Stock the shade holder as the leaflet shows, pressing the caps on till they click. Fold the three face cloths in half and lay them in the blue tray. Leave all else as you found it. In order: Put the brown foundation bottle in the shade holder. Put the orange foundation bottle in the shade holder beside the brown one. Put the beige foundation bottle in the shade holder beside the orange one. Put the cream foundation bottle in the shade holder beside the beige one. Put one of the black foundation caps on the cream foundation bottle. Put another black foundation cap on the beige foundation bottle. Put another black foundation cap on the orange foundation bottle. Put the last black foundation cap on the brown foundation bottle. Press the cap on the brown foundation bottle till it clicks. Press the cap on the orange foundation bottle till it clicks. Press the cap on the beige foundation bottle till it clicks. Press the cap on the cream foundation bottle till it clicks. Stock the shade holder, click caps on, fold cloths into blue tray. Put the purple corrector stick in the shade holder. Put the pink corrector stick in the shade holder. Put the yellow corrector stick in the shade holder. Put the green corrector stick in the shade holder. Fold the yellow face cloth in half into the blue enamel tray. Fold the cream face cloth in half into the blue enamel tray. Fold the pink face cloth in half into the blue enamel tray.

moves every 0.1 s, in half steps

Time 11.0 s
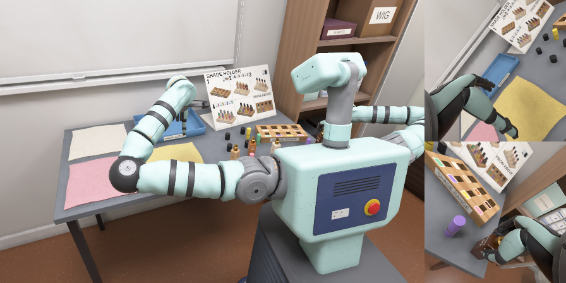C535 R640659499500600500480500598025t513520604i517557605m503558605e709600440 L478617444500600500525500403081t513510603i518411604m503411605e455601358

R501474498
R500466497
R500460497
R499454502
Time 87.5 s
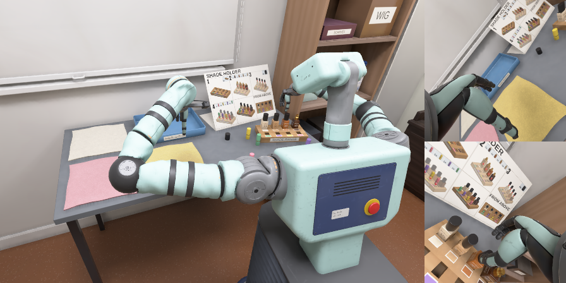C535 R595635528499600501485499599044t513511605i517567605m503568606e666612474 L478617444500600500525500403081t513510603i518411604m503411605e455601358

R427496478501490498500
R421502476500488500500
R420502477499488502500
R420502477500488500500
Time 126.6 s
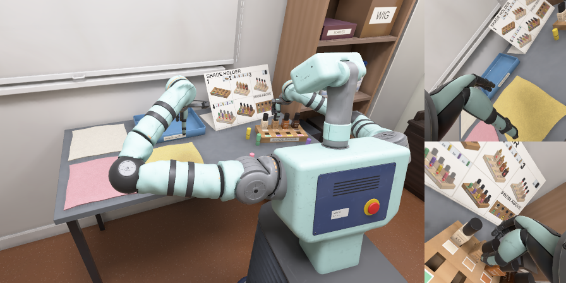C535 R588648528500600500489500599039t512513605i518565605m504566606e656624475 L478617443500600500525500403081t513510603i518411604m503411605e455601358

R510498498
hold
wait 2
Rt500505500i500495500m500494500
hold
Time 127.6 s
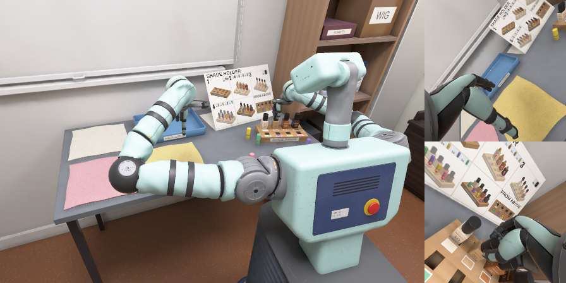C535 R589648528501600500489501599023t513521605i518557605m504556606e657624474 L478617444500600500525500403081t513510603i518411604m503411605e455601358

Rt500505500i500495500m500495500
Rt500500499i500495500m500500499
Rt500502499i500499500m500498499
Rt500507498i500498499m500497499
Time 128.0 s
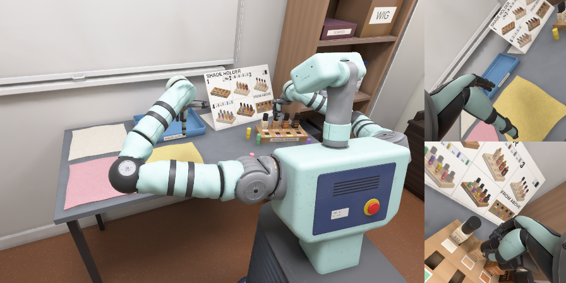C535 R589648528501600500489500599021t513521604i518554606m503555605e657624474 L478617444500600500525500403081t513510603i518411604m503411605e455601358

Rt501512498i500496499m500495499
Rt501510498
hold
Rt500507498i499495498
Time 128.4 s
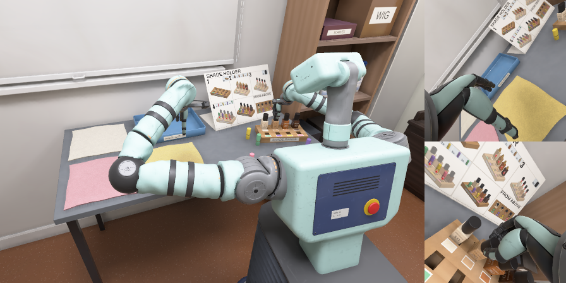C535 R589648528501600500489500599019t513523604i518554606m503555606e657624474 L478617443500600500525500403081t513510603i518411604m503411605e455601358

hold
hold
R503494500
R503490500
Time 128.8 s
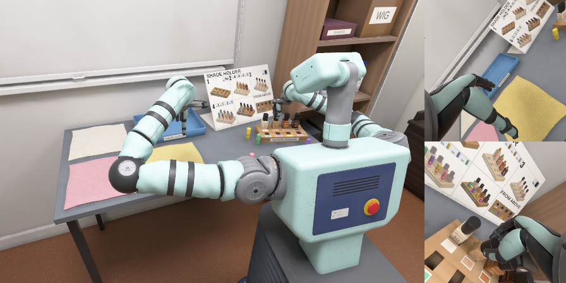C535 R589648528501600500489501599019t513522604i517554605m503554606e657624474 L478617444500600500525500403081t513510603i518411604m503411605e455601358

R503488497
R503488497
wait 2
Rt501509498i500496499
Rt501510498
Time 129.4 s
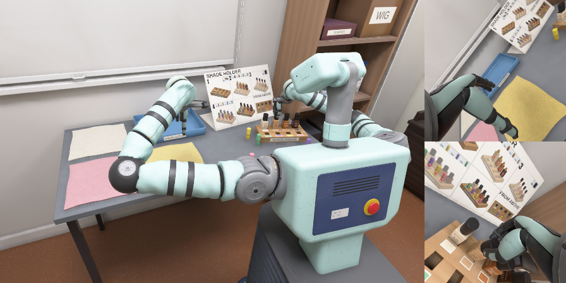C535 R589646528501600500489500599019t513522604i517554605m503554606e657623475 L478617444500600500525500403081t513510603i518411604m503411605e455601358

Rt501512497i500495499m500495498
hold
R501500498i500494498
R501502498t500511497
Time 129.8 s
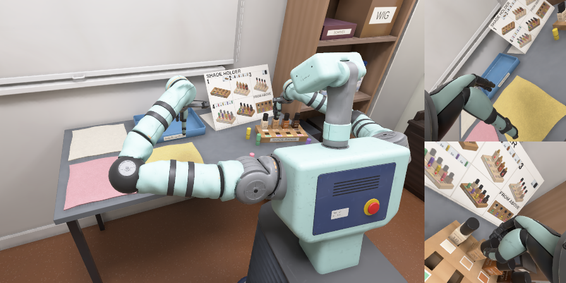C535 R589647528501600500489500599018t513523604i518554605m503554606e657623475 L478617443500600500525500403081t513510603i518411604m503411605e455601358

R503502497
R503502497
hold
hold
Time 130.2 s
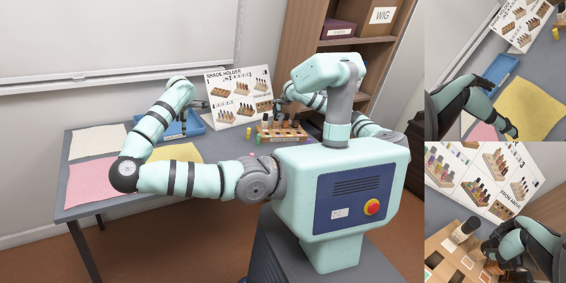C535 R589648528501600500489501599018t513522604i518554605m503554606e657624474 L478617444500600500525500403081t513510603i518411604m503411605e455601358

Rt500510498i500495499
Rt500504499i500498499m500498499
Rt500499500i500501500m500501500
Rt500499500m500501500
Rt500499500i500502500m500502500
Rt500498500i500502500m500502500
Rt500496500i500504500m500505500
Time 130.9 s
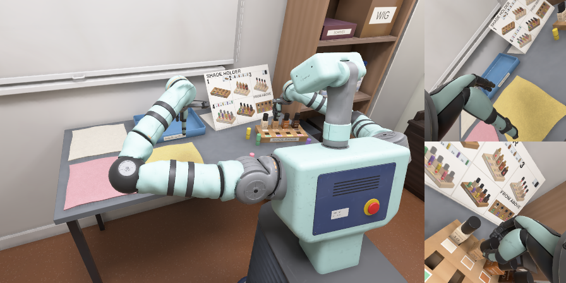C535 R589648528501600500489500599024t513520604i518557605m503557606e657624474 L478617443500600500525500403081t513510603i518411604m503411605e455601358

Rt500492500i500509501m500510500
Ri500508500m501508499
Rt500496500
hold
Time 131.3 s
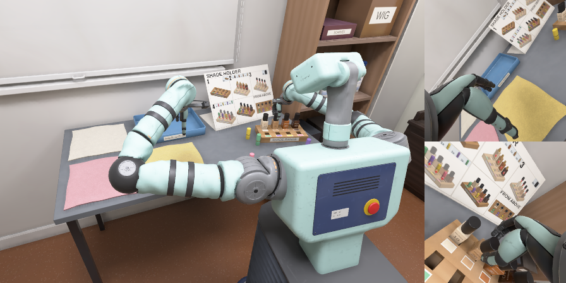C535 R589648528501600500489501599039t512513605i518565605m504566605e657624474 L478617443500600500525500403081t513510603i518411604m503411605e455601358

hold
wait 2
R511498499
R523498501
R531496500502500501500
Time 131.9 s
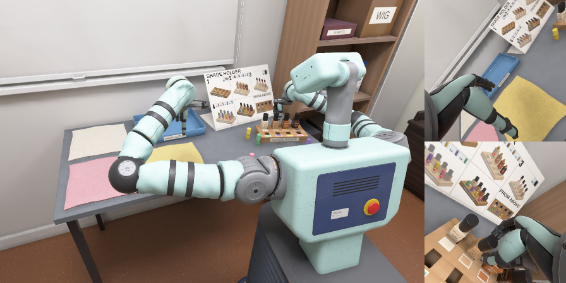C535 R591648528501600500490500599039t512513605i518565605m504566605e659624474 L478617444500600500525500403081t513510603i518411604m503411605e455601358

R534498500
R534498503
R531498503
R528498500
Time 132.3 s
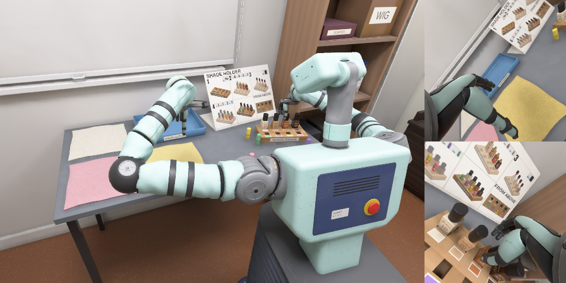C535 R598648529500600500489500599039t512513605i518565605m504566605e665624472 L478617443500600500525500403081t513510603i518411604m503411605e455601358

R524496499
R520496501
R516498500
hold
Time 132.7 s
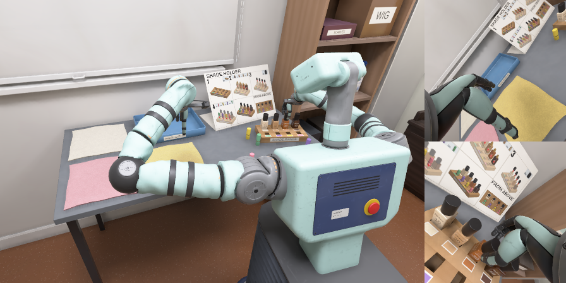C535 R602648530500600500489500599039t512513605i518565605m504566605e669624471 L478617443500600500525500403081t513510603i518411604m503411605e455601358

R504496498
hold
hold
Rt500504500i500498500m500498500
Rt500506500i500495500m500495500
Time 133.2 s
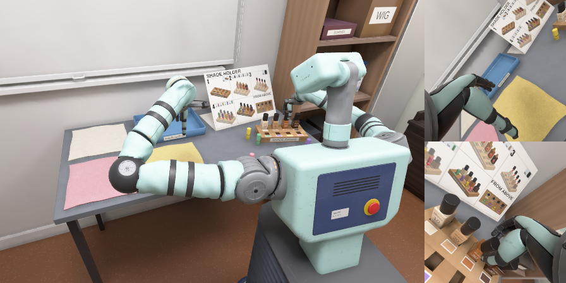C535 R603648530500600500489500599037t512515605i518564605m504565605e669624471 L478617444500600500525500403081t513510603i518411604m503411605e455601358

Rt500506500
Rt500505500i500496500m500496500
Rt500504500i500496500m500496500
Rt500504500i500496500m500496500
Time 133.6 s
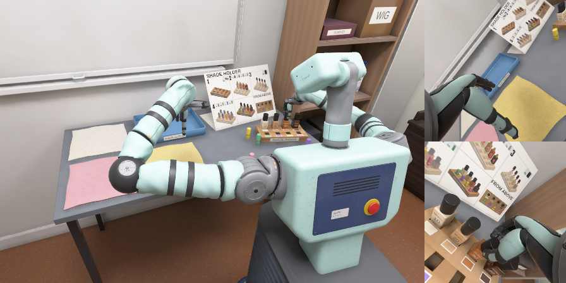C535 R603648530500600500489500599026t513520605i518559605m504560605e669624471 L478617444500600500525500403081t513510603i518411604m503411605e455601358

Rt500504500i500496500m500496500
Rt500505500i500496500m500496500
Rt500499500i500496500m500496500
Rt500502499i499500500m499500500
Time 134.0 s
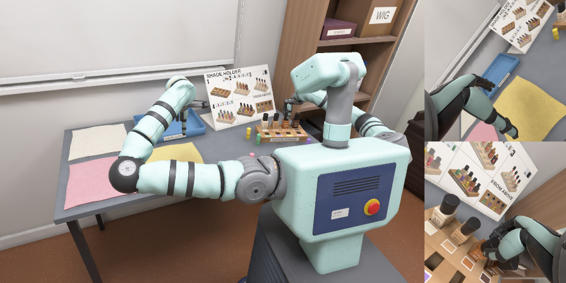C535 R603648530500600500489500599021t512521605i518555605m504556605e669624471 L478617443500600500525500403081t513510603i518411604m503411605e455601358

Rt501508498i499498499m500500499
Rt501513497i500496499m500499499
Ri500494498m500497499
Rt500506498i500496499m500497499
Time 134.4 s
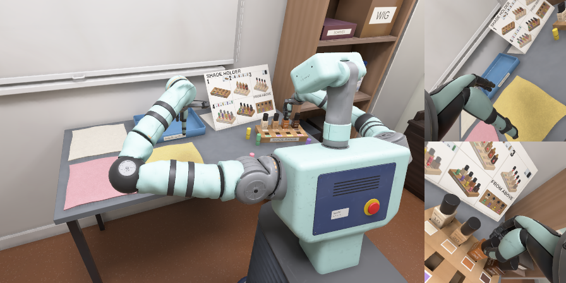C535 R603648530500600500489500599019t513525604i518556605m503557605e669624471 L478617444500600500525500403081t513510603i518411604m503411605e455601358

hold
hold
R501494498
R501490498
R503490497
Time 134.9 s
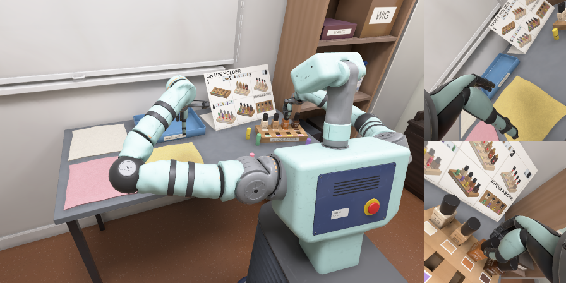C535 R603648530500600500489500599019t513524604i518556605m503557605e669624471 L478617444500600500525500403081t513510603i518411604m503411605e455601358

R503490497
hold
hold
R501496498
Rt500507498
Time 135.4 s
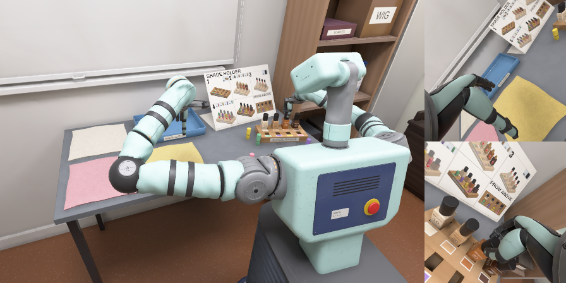C535 R603647530500600500489500599019t513524604i518556605m503557605e669623471 L478617444500600500525500403081t513510603i518411604m503411605e455601358

Rt500509498i500495499m501497499
R503498497i500494499
R503502497t500509498m500496499
R501502498i499494498
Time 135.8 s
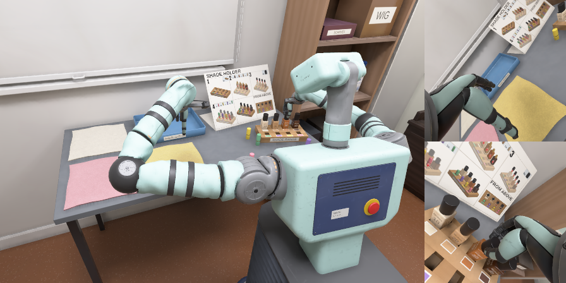C535 R603647530500600500489500599019t512524604i518555605m504557605e669624471 L478617444500600500525500403081t513510603i518411604m503411605e455601358

R501502498
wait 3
Rt500505499i500498500m500498500
Rt500501500i501500500m500499500
Rt500499500i500501500m500501500
R501498498t500498500i500501500m500502500
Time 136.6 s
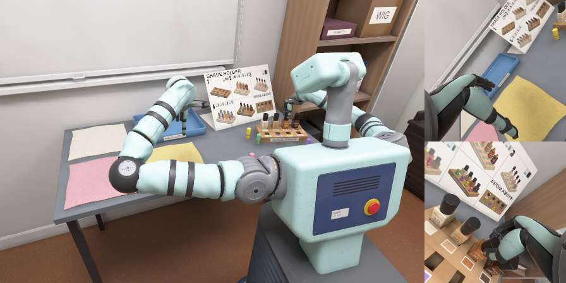C535 R603648530500600500489500599021t512523605i518556605m503557605e669624471 L478617443500600500525500403081t513510603i518411604m503411605e455601358

Rt500498500i499502500m500503500
Rt500498500i500503500m500503500
Rt500492500i500508500m500507500
Rt501492500
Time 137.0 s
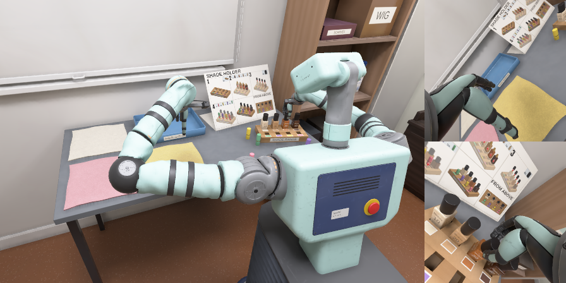C535 R603648530500600500489500599029t512519605i518560605m503562605e669624471 L478617443500600500525500403081t513510603i518411604m503411605e455601358

Ri500505500
hold
Ri500501500
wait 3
R511496499
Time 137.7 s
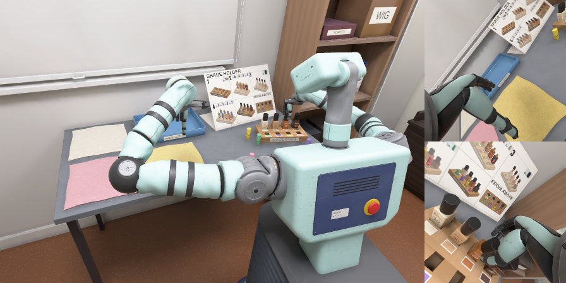C535 R603648530500600500489500599039t513513604i518565605m503566605e669624471 L478617444500600500525500403081t513510603i518411604m503411605e455601358

R523496501
R528496500
R533498501
R533498501
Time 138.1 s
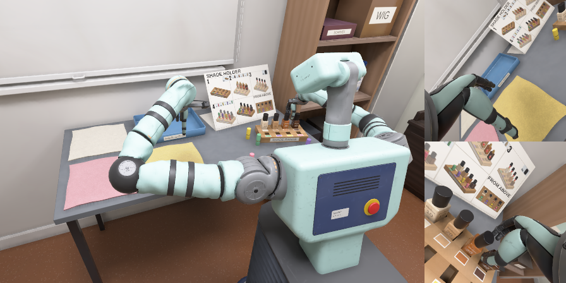C535 R608648530500600500489500599039t513513604i518565605m503566605e673624470 L478617443500600500525500403081t513510603i518411604m503411605e455601358

R533496501
R528496500
R524496499
R520496501
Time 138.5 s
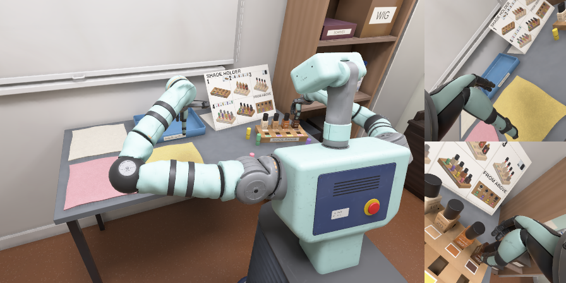C535 R614648531500600500489500599039t513513604i518565605m503566605e678623468 L478617444500600500525500403081t513510603i518411604m503411605e455601358

R516498500
R510498498
hold
hold
Rt500503500i500498500m500497500
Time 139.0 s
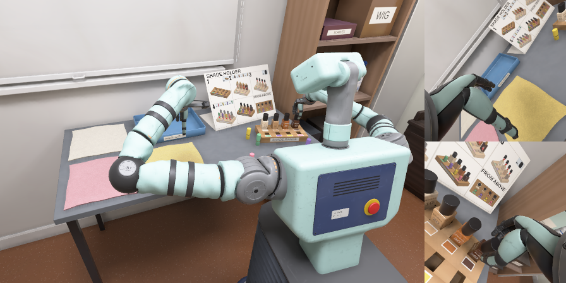C535 R616648531500600500489500599039t513513604i518565605m503566605e679623467 L478617444500600500525500403081t513510603i518411604m503411605e455601358

Rt500505500i500496500m500495500
Rt500505500i500496500m500495500
Rt500505500i500495500m500495500
Rt500504500i500496500m500495500
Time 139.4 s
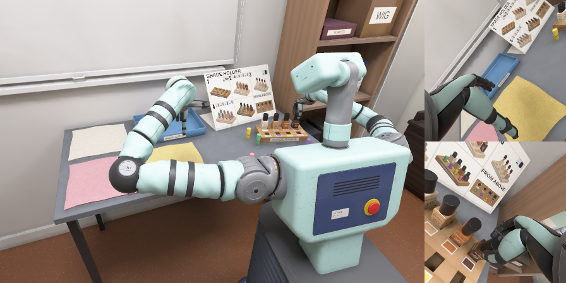C535 R616648531500600500489500599028t513519605i518560605m503559605e679623467 L478617444500600500525500403081t513510603i518411604m503411605e455601358

Rt500504500i500496500m500495500
Rt500504500i500496500m500495500
Rt500505500i500496500m500494500
Rt499500500i500496500m500499500
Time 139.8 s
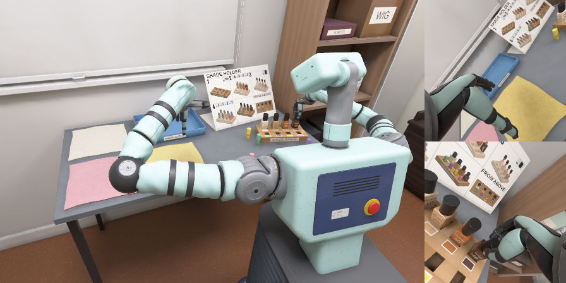C535 R616648531500600500489500599021t513522605i518555605m503555606e679623467 L478617444500600500525500403081t513510603i518411604m503411605e455601358

Ri500496500
Ri500495500
Rt500506499i500499500m501496499
Rt501511498i500498499m501495499
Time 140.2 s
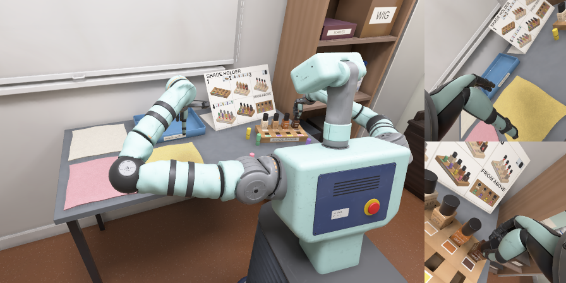C535 R616648531500600500489500599020t513521605i518553606m503555606e679623467 L478617444500600500525500403081t513510603i518411604m503411605e455601358

Rt501509498i500499499m500497499
Rt501509498i500497499m500496499
Ri499496499m500495498
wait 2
R501494498
